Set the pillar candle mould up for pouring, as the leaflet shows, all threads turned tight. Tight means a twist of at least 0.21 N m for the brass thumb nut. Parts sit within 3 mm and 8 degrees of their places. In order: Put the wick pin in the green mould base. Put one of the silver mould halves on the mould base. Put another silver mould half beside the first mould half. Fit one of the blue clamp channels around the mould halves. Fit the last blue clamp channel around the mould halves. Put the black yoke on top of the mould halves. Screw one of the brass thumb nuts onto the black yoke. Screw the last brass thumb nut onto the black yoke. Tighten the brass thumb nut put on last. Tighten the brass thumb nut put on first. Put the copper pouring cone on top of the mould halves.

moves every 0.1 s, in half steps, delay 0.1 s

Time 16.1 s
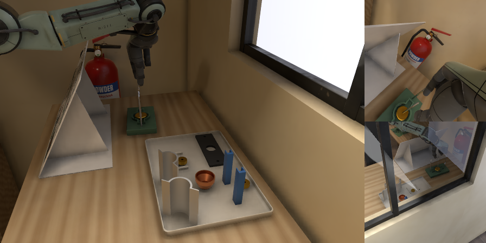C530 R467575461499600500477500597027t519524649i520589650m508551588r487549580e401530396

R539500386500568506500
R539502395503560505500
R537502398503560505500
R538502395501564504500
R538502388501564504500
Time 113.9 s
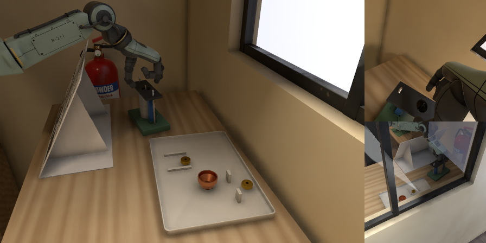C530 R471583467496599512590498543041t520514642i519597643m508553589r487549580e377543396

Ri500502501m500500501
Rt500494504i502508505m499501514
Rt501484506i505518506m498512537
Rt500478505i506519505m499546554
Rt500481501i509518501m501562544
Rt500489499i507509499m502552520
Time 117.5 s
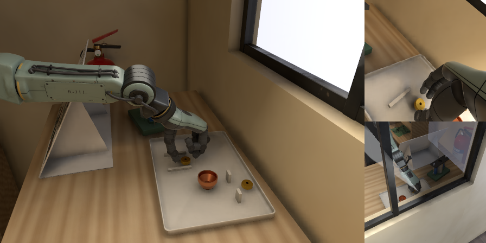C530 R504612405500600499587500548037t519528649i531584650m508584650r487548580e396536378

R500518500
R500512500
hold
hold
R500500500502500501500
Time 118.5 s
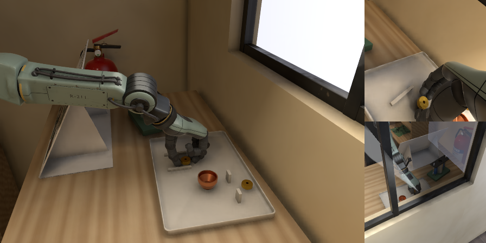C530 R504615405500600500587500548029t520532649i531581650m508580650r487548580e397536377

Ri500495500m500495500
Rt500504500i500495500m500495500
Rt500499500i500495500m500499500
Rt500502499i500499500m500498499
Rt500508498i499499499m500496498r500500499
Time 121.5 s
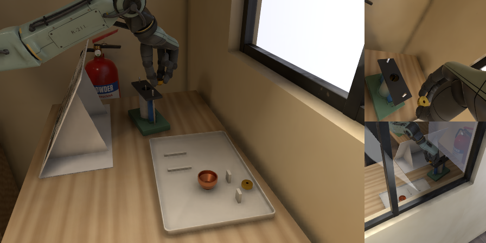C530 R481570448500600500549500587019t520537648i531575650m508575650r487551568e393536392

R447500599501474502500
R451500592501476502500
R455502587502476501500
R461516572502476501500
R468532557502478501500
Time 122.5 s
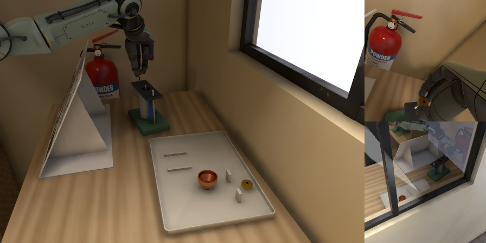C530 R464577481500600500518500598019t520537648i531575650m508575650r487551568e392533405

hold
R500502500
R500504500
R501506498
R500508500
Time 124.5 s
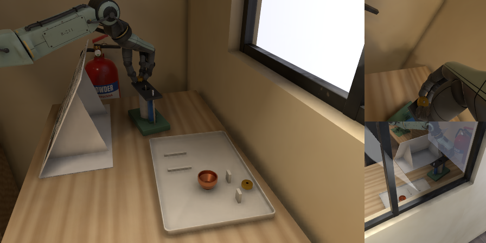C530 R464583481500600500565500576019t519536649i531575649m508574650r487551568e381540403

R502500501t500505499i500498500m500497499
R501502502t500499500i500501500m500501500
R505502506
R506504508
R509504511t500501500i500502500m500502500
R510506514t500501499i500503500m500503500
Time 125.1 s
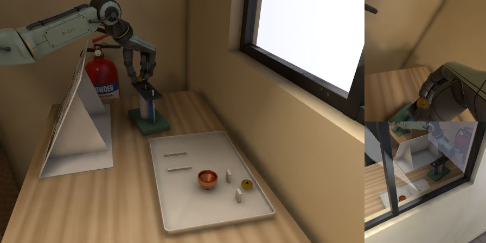C530 R465583482500600500565500576027t519530649i531576649m508576650r487551568e382539404

R503504524t500500499i500506500m500507500r500499502
R491504537t501499498i500509500m500509500r500498506
R499502546i500507501r500497508
R519502546t503506499r500498507
R538498526t500506499i500501500r500500505
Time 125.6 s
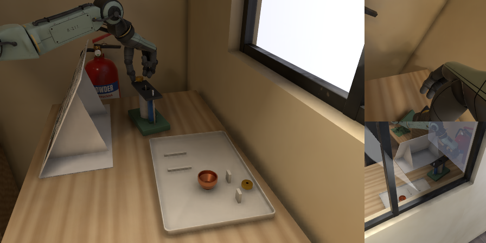C530 R466584491500600500565500576043t521524648i531586650m508585650r487548576e385535410

R545500503t499505500r500500504
R542500479t498502500
R527500458t497500500
R504500453
R480502456t497495501
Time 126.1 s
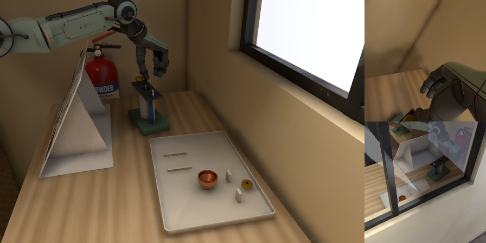C530 R474583486500600500565500576035t519532647i531586650m508586650r487548580e389533408

R460502473t499494501
R451502496t500494501
R458502521t503496501
R471502541t505499501
R496500547t505502501
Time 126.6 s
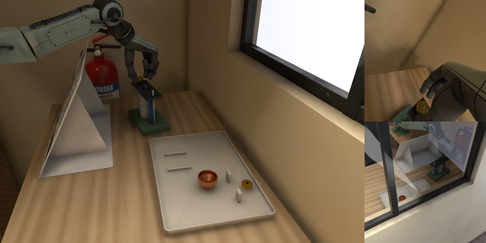C530 R464584486500600500565500576046t517521649i531586650m508586650r487548580e382538406

R520500544t504505500
R538498526t502506499
R547500504t500506499
R542500479t498504499
R527500458t496502500
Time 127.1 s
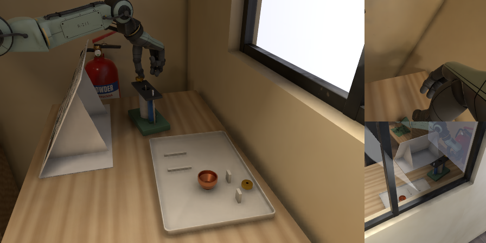C530 R473583491500600500565500576037t523530648i531586650m508586650r487548580e390531411

R502500453t495498500
R479502454t496495501
R460502473t498493501
R451502496t501493501
R458502521t503495501
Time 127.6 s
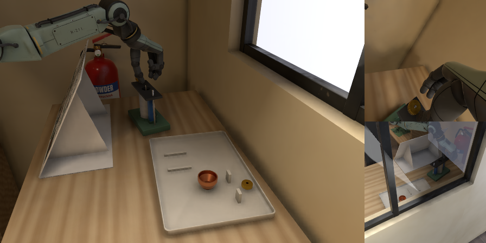C530 R468583482500600500565500576041t514526649i531586650m508586650r487548580e384537405

R471502539t505498500
R494500546t507502500
R518500545t506506500
R537500528t502507499
R547500504t500506499
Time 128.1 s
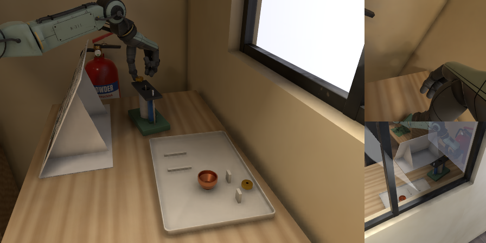C530 R468584493500600499565501576042t523524649i531586650m508586650r487548580e387533411

R540498479t498504499
R526500458t497502500
R502500453t496499500
R481502454t495495501
R461504471t497493501
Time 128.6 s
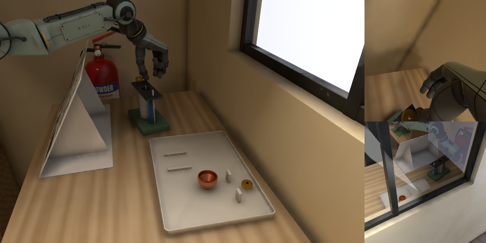C530 R473583484500600500565500576033t518533647i531586650m508586650r487548580e388534407

R450504493t500492502
R456502520t503494501
R469502541t505497501
R492502548t507502500
R518500545t506506500
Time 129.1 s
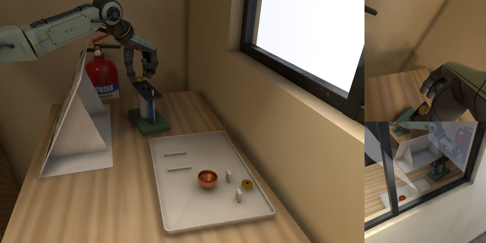C530 R464584489500600500565500576047t519519649i531586650m508586650r487548580e383536408

R538500526t503507499
R545500503t500506499
R534498492t497504499
Rt496502500
R501500498t497500500
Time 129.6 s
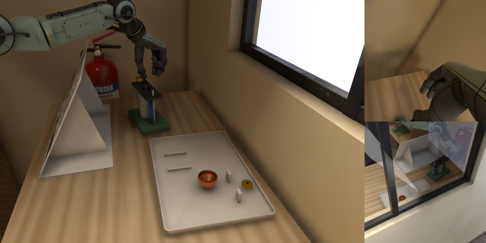C530 R473583491500600500565500576038t521528648i531586650m508586650r487548580e390531412

Rt498499500
Rt499498500
hold
R502500492t499498500
R508500475
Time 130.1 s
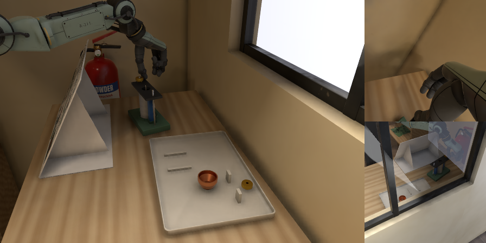C530 R473583491500600500565500576038t520528648i531586650m508586650r487548580e390531411

R506502460t499497501
R491502453t498494501
R470504462
R455502482t501491501
R452500506t503493501
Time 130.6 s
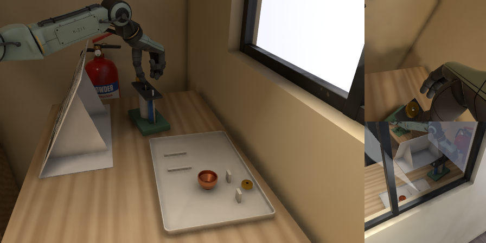C530 R469583482500600500565500576042t515525649i531586650m508586650r487548580e385537405

R463502531t505497501
R485502543t504501501
R510500543t503503500
R528500532t501504500
R540500512t500505499
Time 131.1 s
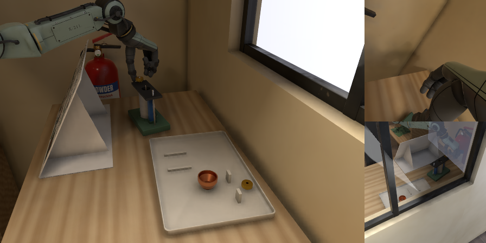C530 R467584492500600500565501576045t523522650i531586650m508586650r487548580e386534411

R544498493t498505499
R537498469t495504499
R518502453t493501499
R492502451t493497500
R470502462t495494501
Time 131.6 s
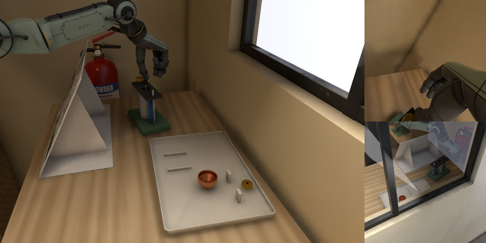C530 R474583485500600500565500576034t518532647i531586650m508586650r487548580e389534408

R455502482t498493501
R453504504t501493501
R462502530t505495501
R480502544t507499501
R507500546t508504500
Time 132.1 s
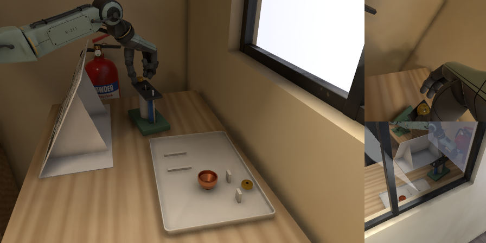C530 R464584487500600500565500576048t517518649i531586650m508586650r487548580e383537407

R529500536t505508500
R541500515t502509499
R543500490t499506499
R533498468
R513500456t496500500
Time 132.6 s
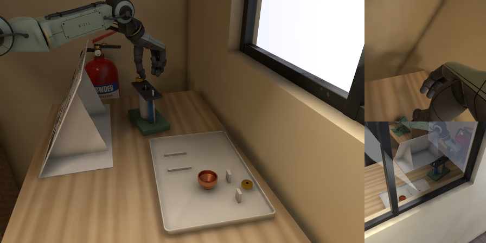C530 R474583490500600500565500576035t523531648i531586650m508586650r487548580e390531411

R491502453t496497501
R472504462t496493501
R455504482t499491502
R451504504t502490501
R460502529
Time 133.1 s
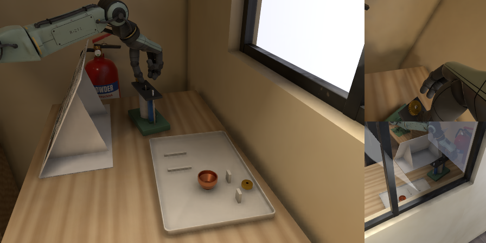C530 R467583483500600500565500576042t513524649i531586650m508586650r487548580e383538405

R478500545t507498501
R505500545t507504500
R529500536t505507500
R542500513t502507499
R543500490t499505500
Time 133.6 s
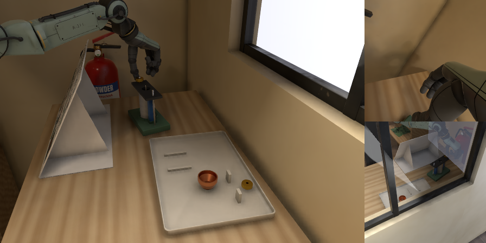C530 R470584493500600499565501576042t525525649i531586650m508586650r487548580e388532411

R533500468t496504500
R513500456t495501500
R491502455t495497500
R470504462t496494500
R454504480t499491501
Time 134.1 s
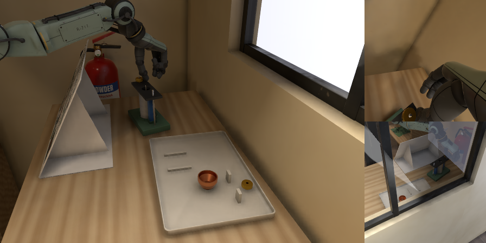C530 R472583483500600500565500576033t517533648i531586650m508586650r487548580e387535406

R451504504t502491501
R460502529t505493501
R478502545t507499501
R504502547t507504500
R527500535t505507500
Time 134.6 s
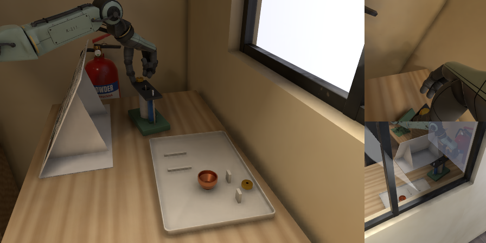C530 R465584490500600500565500576047t521520649i531586650m508586650r487548580e384535409

R540500512t501507500
R541500496t499506500
R524498491t497504500
R506500495t497501499
Rt497499500
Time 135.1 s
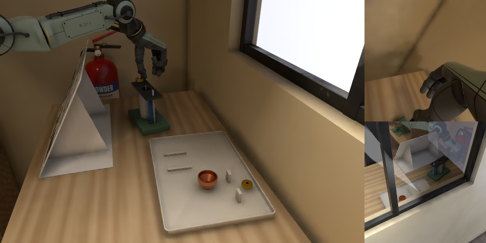C530 R473584491500600500565500576038t521528649i531586650m508586650r487548580e390531412

hold
Rt499498500
hold
R505500485t499498500
R510500467
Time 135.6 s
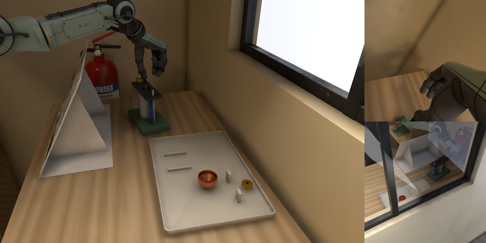C530 R473583491500600500565500576037t521529648i531586650m508586650r487548580e390531411

R501500456
R482502455t498494501
R463504470t500492501
R452504494t502491501
R456502520
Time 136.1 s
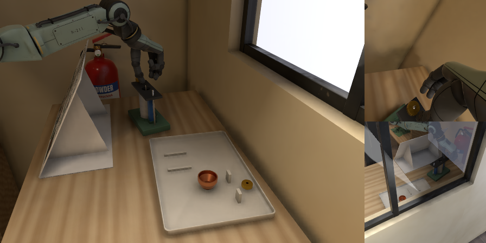C530 R468584482500600500565500576042t515524649i531586650m508586650r487548580e384537405

R469500541t505498500
R495500544t505502500
R521500540t503504500
R537498524t501505500
R543498503t499505500
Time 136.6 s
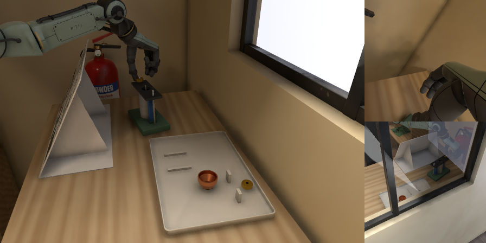C530 R468584492500600500565501576043t523523649i531586650m508586650r487548580e387533411

R540500479t496504499
R527500460
R503500455t495499500
R481502454t496496501
R461504471t498494501
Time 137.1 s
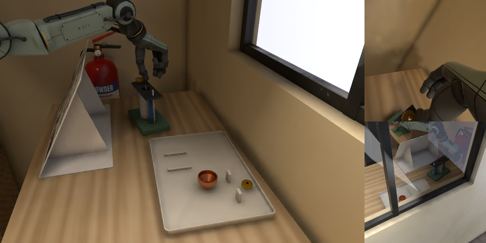C530 R473583484500600500565500576034t517532648i531586650m508586650r487548580e388534407

R452504494t501493501
R463500505t503495501
R481500507t506498501
Rt505501500
Rt504502500
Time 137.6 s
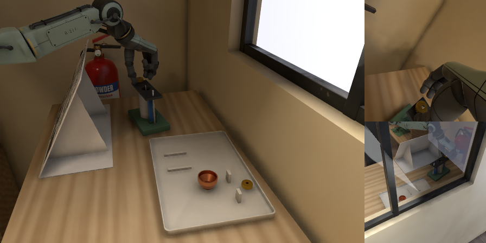C530 R466584483500600500565500576044t518523649i531586650m508586650r487548580e382538405

Rt503503500
R499500498t503504500
R495500496
R495492496t502504499
R497478497
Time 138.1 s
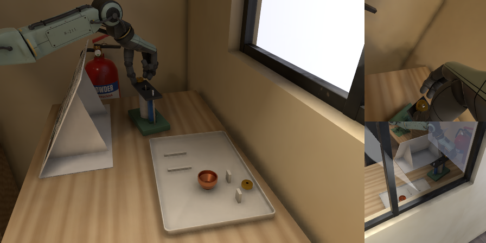C530 R465583483500600500565500576040t521526649i531586650m508586650r487548580e382539404

R499468498t499501500
R500466500t498500500
R500476500t498499500
R500490500
hold
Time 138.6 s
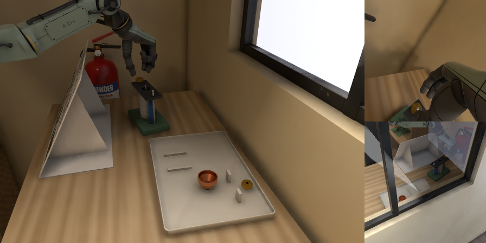C530 R465576482500600500565500576040t520527648i531586650m508586650r487548580e382538405

R500500500
R501500498m501499500
R522498469500506500500t500501500
R553494428500512500500t500506499i500498500m500497499r500500498
R570492407500516500500t500501500m500499500r500501500
R574492401500518500500t500503500m500498500
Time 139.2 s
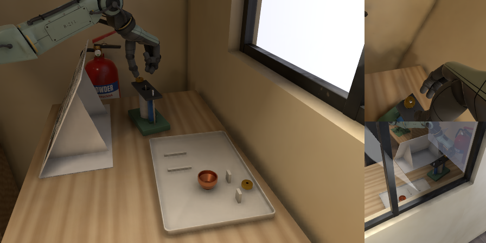C530 R472575472500600500570500572036t520530648i531585650m508584649r487548579e385538400

R574492401500518500500t500498500m500501500r500500501
R573492405500518500500t500499500
R571490405498518499500m500501500
R572490403498518499500
R574492403500518500500
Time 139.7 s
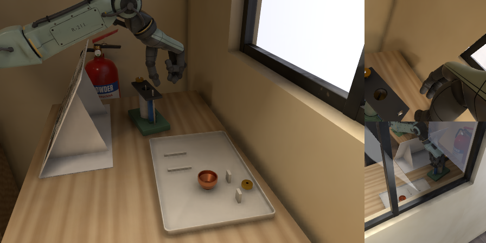C530 R492573445500600500581500559036t520529648i531584650m508584650r487548580e394536391

R574492403500518500500
R574490403499518498500
R574490403499518498500
R571492405498518499500
R571490405498518499500
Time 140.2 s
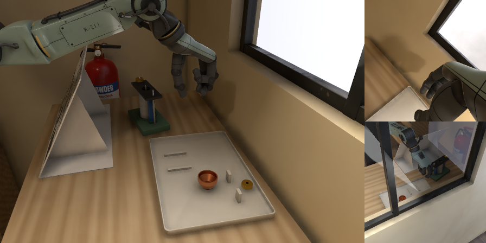C530 R513571417500600501590500544036t520529648i531584650m508584650r487548580e406528383

R570492408499518498500
R567492412499516498500
R567492412499516498500
R570490408499518498500
R560502420500516500500
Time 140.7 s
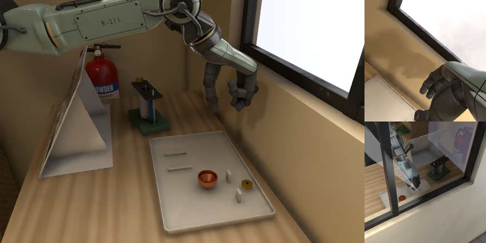C530 R532569391500600500596500529036t520529648i531584650m508584650r487548580e420514373

R542522444501514498500
R524532470499512498500
R507528490
R501516502
hold
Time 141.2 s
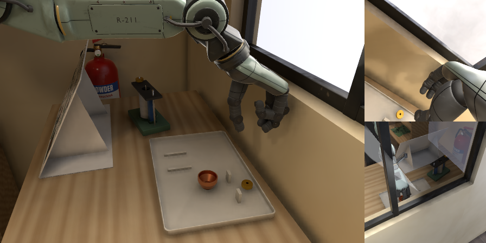C530 R540574380499600500598501519036t520529648i531584650m508584650r487548580e426506370

hold
hold
R499504502
R499512502e500516500
R500526500e500530500
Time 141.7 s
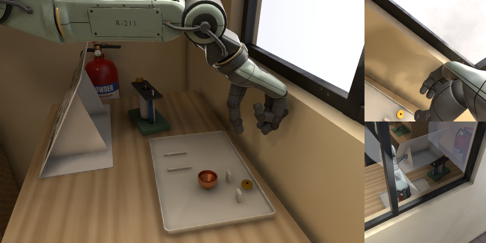C530 R540575380500600500598500519036t520529648i531584650m508584650r487548580e426508370

R500540500e500540500
R502548501e500540500
R500552500e502540501
R500546500e500540500
R500538500e500542500
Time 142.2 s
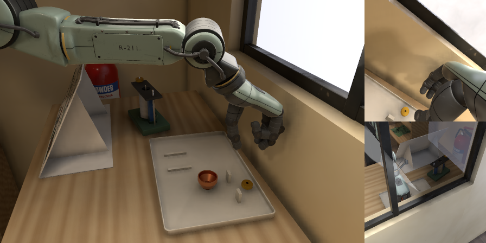C530 R540588380500600500598500519036t520529648i531584650m508584650r487548580e426519370

R500540500e500542500
R500542500e500542500
R500542500e500542500
R500540500e498542499
R500540500e498542499
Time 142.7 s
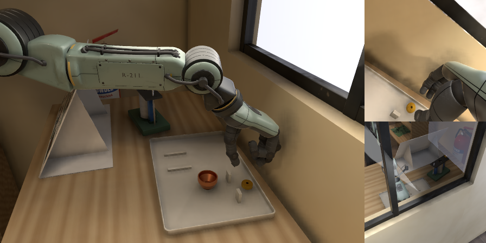C530 R540599380500600500598500519036t520529648i531584650m508584650r487548580e426531370

R500540500e498544499
R500534500e498546501
R500524500e498540501
hold
hold
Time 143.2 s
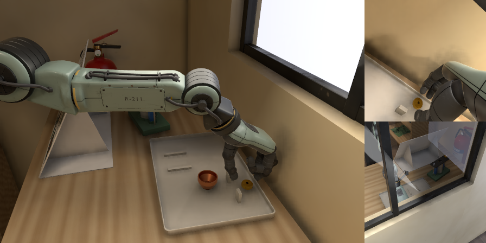C530 R540608380500600500598500519036t520529648i531584650m508584650r487548580e426541370

hold
hold
hold
R499514502500506500500
R499522504500510500500
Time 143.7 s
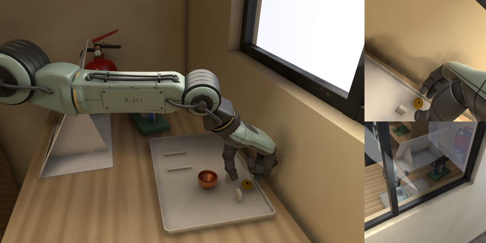C530 R540609380500600500599500517036t520529648i531584650m508584650r487548580e426540371

R499522502
R502514501
R501510498
R498506499
R494506498
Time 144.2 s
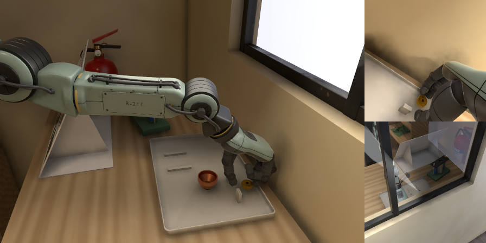C530 R540613380500600500599500515036t520529648i531584650m508584650r487548580e426540371

R490506499
R488508498
R488510498
R487508496
R487504496
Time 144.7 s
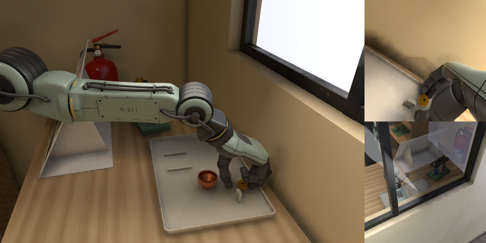C530 R537615380500600500599500515036t520529648i531584650m508584650r487548580e422545371

R494504498
R506504502
R511500504
R508502502
hold
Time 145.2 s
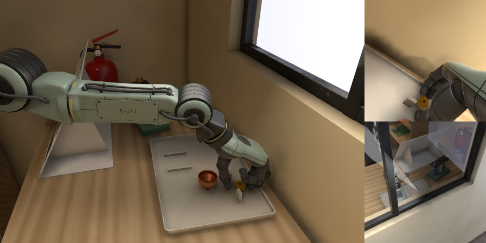C530 R537615380500600500599500515035t520529648i531584650m508582649r487548580e423544371

Rm500503501
hold
Rm500504501
Ri500499500m500501501
Rt500504500i500496500m500497500
Ri500496500
R500506500i500496500m500496500
Rt500503500i500496500m500496500
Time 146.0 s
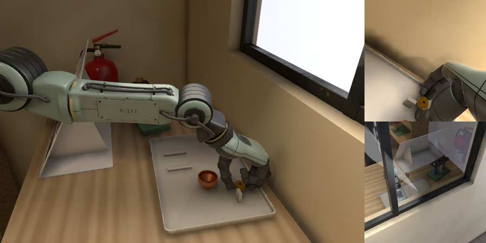C530 R538615380501600500599499515029t520532648i531580650m508579649r487548580e423544371

Ri500496500m500497500
Rt500503500i500496500m500496500
Rt500503500i500495500
Rt500504500i500495500m500496500
Rt500499500i500495500m500502500
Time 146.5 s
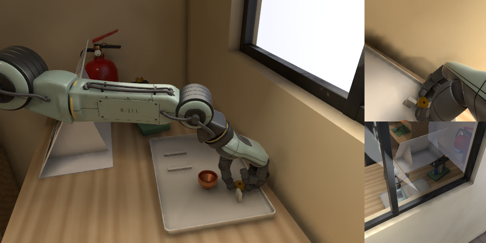C530 R538616380500600500599500515022t520533649i531574650m508574650r487548580e424543371

Rt500504499i500499499m500499499
Rt500510498i499498499m500497499r500500497
Rt501515496i499496498m500494498r500500496
Rt501513497
Rt501512497i499493498m499494498r500500497
